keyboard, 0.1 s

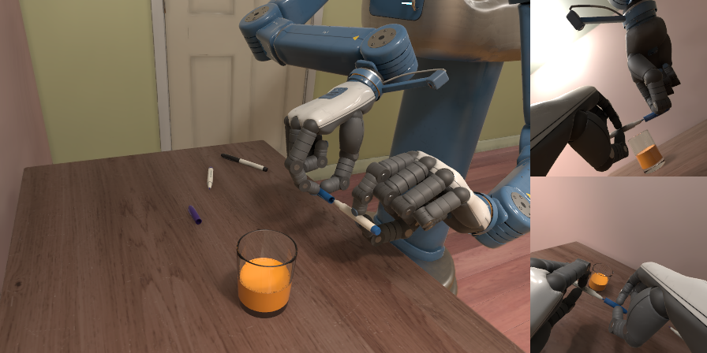R 101 296 540, -8 95 -30, -88 -21 -42, 0, tips 25 52 154, 26 78 157, 9 64 89, -14 60 80, -31 59 72. L 143 281 447, -88 34 -33, 31 94 15, 0, tips 25 -51 155, 27 -76 158, 9 -64 89, -15 -60 80, -31 -59 72. Camera 394, 3 44 90, 100 -6 0

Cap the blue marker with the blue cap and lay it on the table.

L> thumb 1 0 1 index -1 0 -1
